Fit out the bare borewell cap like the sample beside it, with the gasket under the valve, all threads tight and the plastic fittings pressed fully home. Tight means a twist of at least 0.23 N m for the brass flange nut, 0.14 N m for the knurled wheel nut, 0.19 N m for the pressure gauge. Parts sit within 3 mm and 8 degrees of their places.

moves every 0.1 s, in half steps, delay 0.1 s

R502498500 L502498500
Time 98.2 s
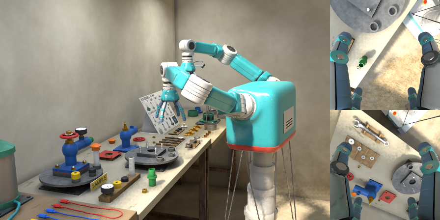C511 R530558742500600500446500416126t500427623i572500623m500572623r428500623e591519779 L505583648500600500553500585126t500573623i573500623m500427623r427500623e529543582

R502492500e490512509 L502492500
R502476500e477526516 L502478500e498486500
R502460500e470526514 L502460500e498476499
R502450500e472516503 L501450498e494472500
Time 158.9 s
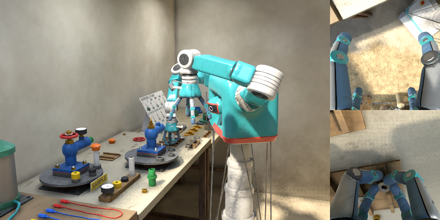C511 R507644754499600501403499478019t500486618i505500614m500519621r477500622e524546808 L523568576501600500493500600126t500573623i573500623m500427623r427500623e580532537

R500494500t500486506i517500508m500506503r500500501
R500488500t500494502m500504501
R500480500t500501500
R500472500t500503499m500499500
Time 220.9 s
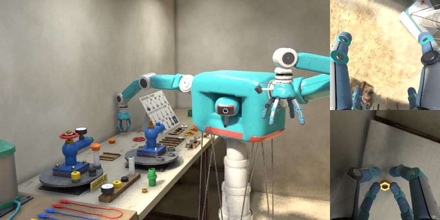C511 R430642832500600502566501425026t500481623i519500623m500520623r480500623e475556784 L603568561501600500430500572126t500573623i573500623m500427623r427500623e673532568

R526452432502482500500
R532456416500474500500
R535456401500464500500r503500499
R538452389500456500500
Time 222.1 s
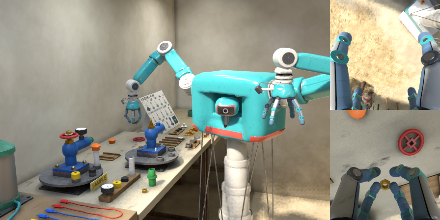C511 R452613770498600505599501512026t500481623i519500623m500520623r481500623e503512789 L603568561501600500430500572126t500573623i573500623m500427623r427500623e673532568

R542452386501430498500
R542452386503428495500r502500498
R540452387503428495500m500497499
R540452387503428495500
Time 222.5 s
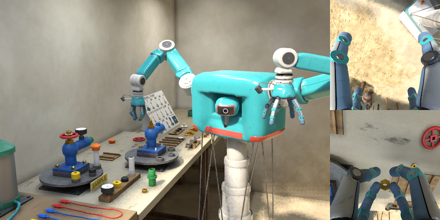C511 R461603745497600507579498561026t500481623i519500623m500520623r481500623e503512788 L604568561501600500430500572126t500573623i573500623m500427623r427500623e673532568

R540452387503428495500r502500499
R540454387503428495500
R540454387504428493500r502500500
R542452386504428493500e367602414
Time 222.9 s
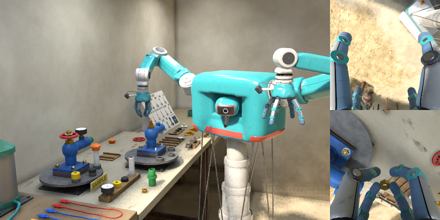C511 R470593720496600508536494593025t500481623i519500623m500520623r481500622e487522785 L604568561500600500430500572126t500573623i573500623m500427623r427500623e673532568

R540452387505430495500e378586374
R541450385505430495500e397568342
R543452384504432493500e427532339
R545454384504434493500e459482345
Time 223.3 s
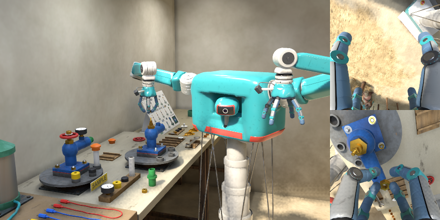C511 R478583696496599510484490598025t500481623i519500623m500519623r480500623e461541759 L603568561501600500430500572126t500573623i573500623m500427623r427500623e673532568

R545466384505438495500e485450357
R545482384503440495500e503448365
R537520400503444495500r503500500e505488387
R527564425503448495500e501532413
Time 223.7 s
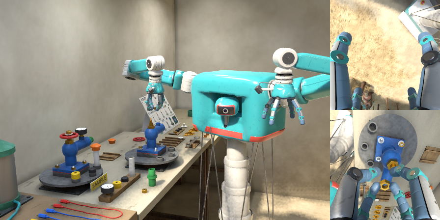C511 R488576670495599512440488579025t500481623i519500623m500519623r480500623e456534727 L604568561501600500430500572126t500573623i573500623m500427623r427500623e673532568

R516602457502452493500e496558450
R506620484501456496500e493570479
R499624504501460496500m500498499
R496620516501466496500r503500499
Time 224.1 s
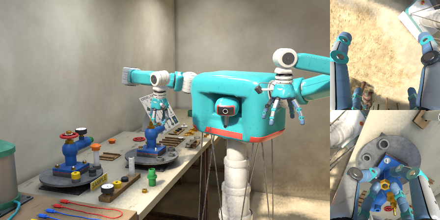C511 R491596659495599513415489552025t500481623i519500623m500519623r481500624e456544714 L603568561501600500430500572126t500573623i573500623m500427623r427500623e673532568

R493602522501476498500
R492576525r503500498
R492542518
R496514509
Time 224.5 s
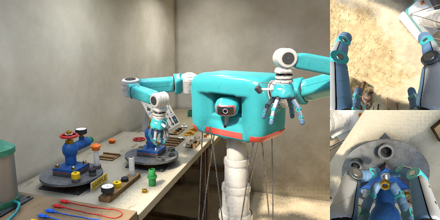C511 R490618663494599513407490535026t500481623i519500623m500520623r481500624e455557717 L603568561501600500430500572126t500573623i573500623m500427623r427500623e673532568

R500500502r502500499
hold
hold
R500498502m500497499
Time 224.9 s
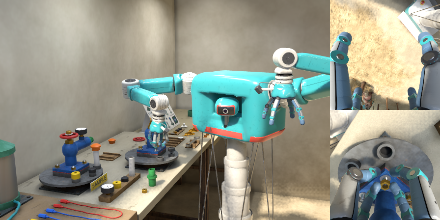C511 R489620664494599513407490536026t500481623i519500623m500520623r481500623e455558718 L603568561501600500430500572126t500573623i573500623m500427623r427500623e673532568

R498500507
R495502512
R495502514
R497504511
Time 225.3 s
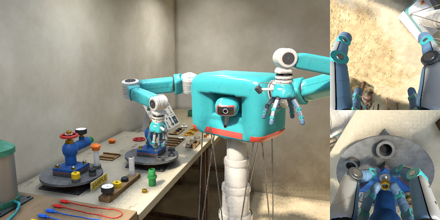C511 R488621666494599513407490536026t500481623i519500623m500520623r481500623e455558720 L603568561501600500430500572126t500573623i573500623m500427623r427500623e673532568

R498504507r501500499
R499506504
R500506502
R500506502
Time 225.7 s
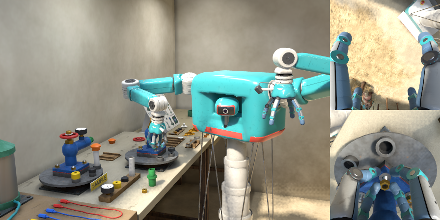C511 R488623667494599513407490536025t500481623i519500623m500519623r480500623e454559721 L603568561501600500430500572126t500573623i573500623m500427623r427500623e673532568

R500506502r502500500
R500506502
hold
hold
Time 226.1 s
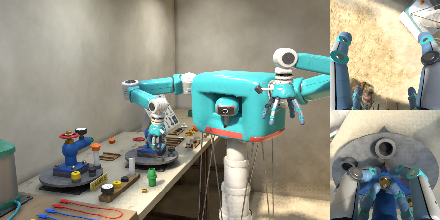C511 R488624667494599513407490536025t500481623i519500623m500519623r480500623e455560722 L603568561501600500430500572126t500573623i573500623m500427623r427500623e673532568

hold
Rt500494500i506500501m500504500r497500500
Rm500505500r496500500
Rm500505500r495500500
Ri502500500m500504500
Rm500502500
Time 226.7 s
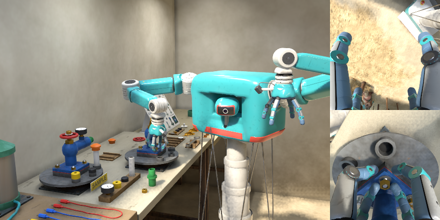C511 R488624667494599513407490536034t500475623i524500624m500523623r477500623e455560722 L603568561501600500430500572126t500573623i573500623m500427623r427500623e673532568

hold
hold
hold
R508480490
R516462480498500500500
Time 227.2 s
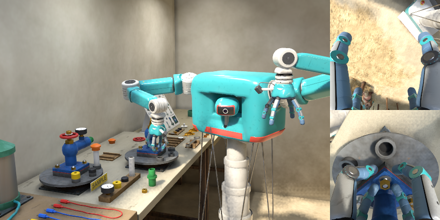C511 R488624667494599513407490536037t500475623i524500623m500525623r475500623e455560722 L603568561501600500430500572126t500573623i573500623m500427623r427500623e673532568

R533450477496500499500
R552444485493500496500
R565444498488500495500
R570450509483500492500
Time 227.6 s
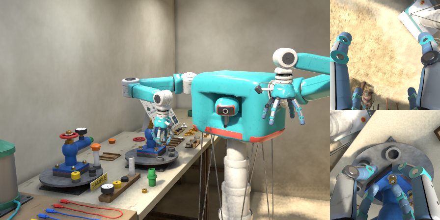C511 R496614663496600509407493536037t500475623i524500623m500525623r475500623e455556716 L603568561501600500430500572126t500573623i573500623m500427623r427500623e673532568

R559462512486500493500
R542474512491500496500
R524486506
hold
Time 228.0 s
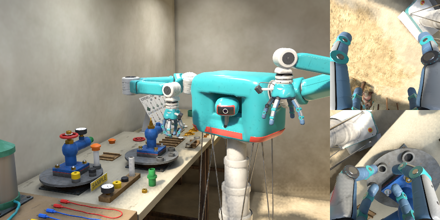C511 R508607665500600500407500536037t500475623i524500623m500525623r475500623e455554715 L603568561501600500430500572126t500573623i573500623m500427623r427500623e673532568

hold
hold
B500500498
B500500491
B499500480
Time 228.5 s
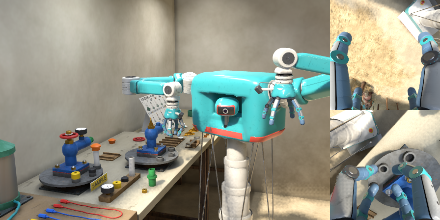C511 R508607665500600500407500537037t500475623i524500623m500525623r475500623e455554714 L603568561501600500431500572126t500573623i573500623m500427623r427500623e673532568

R500498502 L500498502 B499500468
L500496502 B499499460
L498498500 B499498452
B499497442
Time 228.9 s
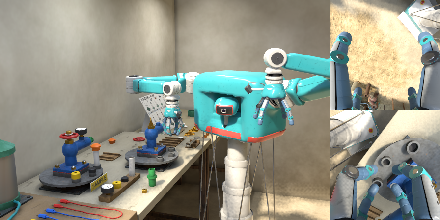C511 R507607672500600500411500545037t500475623i524500623m500525623r475500623e459554724 L592568560500600500437500578126t500573623i573500623m500427623r427500623e664532561

R500498502 L498498500 B499496434
B499494430
B498492425
B498490421
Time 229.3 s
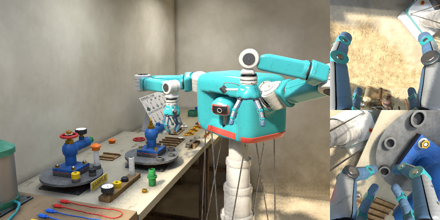C511 R507607687500600500421500561037t500475623i524500623m500525623r475500623e469554746 L569568560500600500453500588126t500573623i573500623m500427623r427500623e641533549

R500498502 B498488418
B499486416
B499484417
B499482421
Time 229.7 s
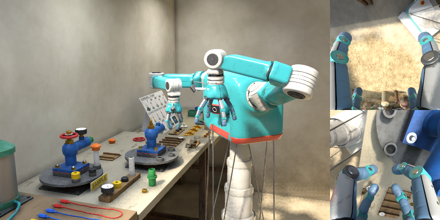C511 R511607705500600500438500578037t500475623i524500623m500525623r475500623e487554771 L541568567500600500476500597126t500573623i573500623m500427623r427500623e609533539

L500498500 B498479427
B498477434
B498475439
B497473445
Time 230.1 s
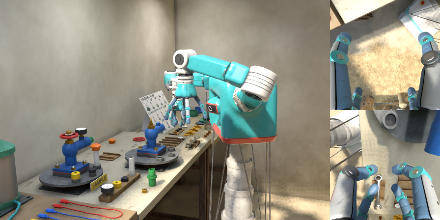C511 R518607721500600500458500591037t500475623i524500623m500525623r475500623e514554793 L514568580501600500500500600126t500573623i573500623m500427623r427500623e568533536

B497471454
L504498499 B497469460
R498498500 B497468470
B497466480
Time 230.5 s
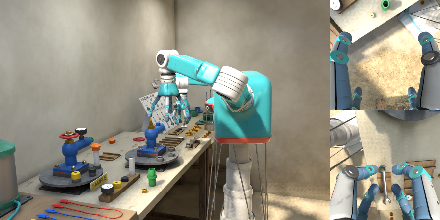C511 R522607728500600500469500595037t500475623i524500623m500525623r475500623e526554799 L502568589501600500511500599126t500573623i573500623m500427623r427500623e552533539

L503498497 B496466488
hold
hold
hold
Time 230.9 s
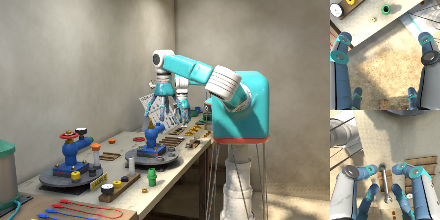C511 R523607729500600500472500596037t500475623i524500623m500525623r475500623e529554801 L500568590500600500514500599126t500573623i573500623m500427623r427500623e547533540

hold
hold
hold
R487508516500510500500t500505500i495500500m500496500r505500500 B500500500
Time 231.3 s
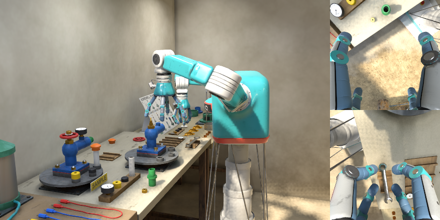C511 R522607729500600500472500596037t500475623i524500623m500525623r475500623e529554801 L499568590500600500514500599126t500573623i573500623m500427623r427500623e547533540

R469520534500520500500t500506500
R449532552500538500500m500495500r505500500
R446538565500554502500t500503499i495500498m500496499r505500498 L501498504
R446542571500568502500t500501500i499500500m500498500r502500500
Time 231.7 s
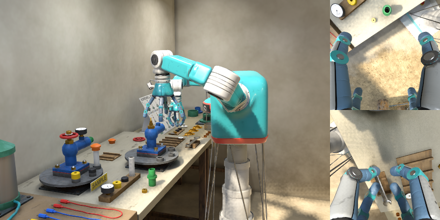C511 R513612738500600500492500600027t500480623i520500623m500521623r479500623e532556806 L498569590501600500514500599126t500573623i573500623m500427623r427500623e547533539

R435544570500574502500
R431544569500578502500
R433544570500580502500 L502498500
R437544569500578502500
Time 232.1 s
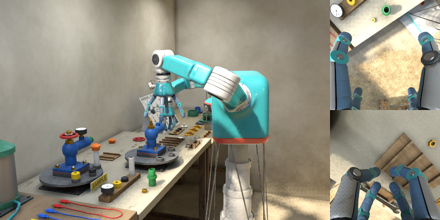C511 R500622753499600500546500589025t500481623i520500623m500520623r481500623e541560812 L499569591501600500514500599126t500573623i573500623m500427623r427500623e546533540

R437546569499574502500
R436548566499564502500
R439548563500554502500
R456544548500534500500
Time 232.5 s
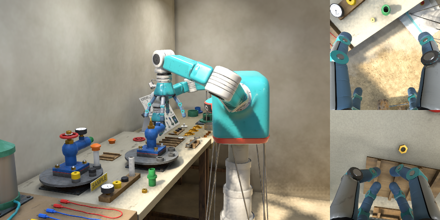C511 R486633768499600500584501554025t500481623i520500623m500520623r481500623e543565812 L499568591500600500514500599126t500573623i573500623m500427623r427500623e547533539

R472536530500516500500
R487520514
hold
R502496500500500502500
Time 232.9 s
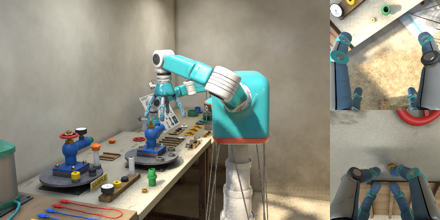C511 R481640774499600500590501543025t500481623i520500623m500520623r481500623e541569810 L499568591500600500514500599126t500573623i573500623m500427623r427500623e547533539

R502496500
R500498502
R494506510500504500500
R490514519500510500500
